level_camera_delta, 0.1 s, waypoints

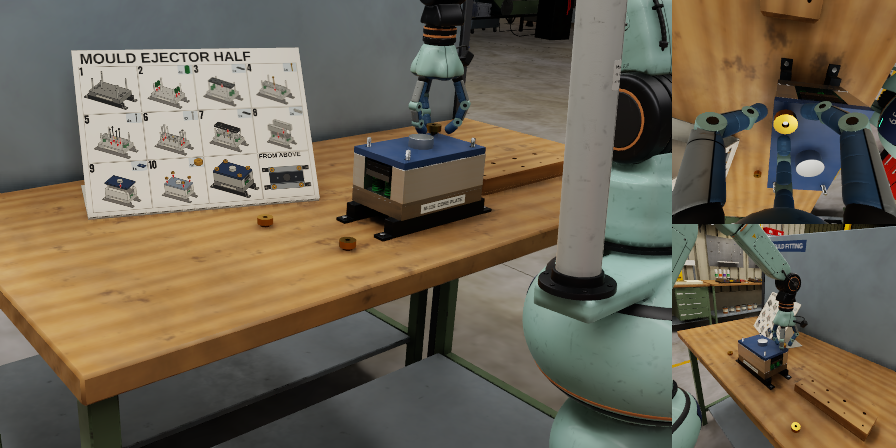R 193 331 1430, 1 100 0, 27 0 -96, 44, tips 0 -30 146, 26 15 146, -26 15 146. Base. Camera 1380, 1 35 94, 100 -4 0

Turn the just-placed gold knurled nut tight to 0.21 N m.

R500501501500499500499t500501500i501500500m500500499 B500500500
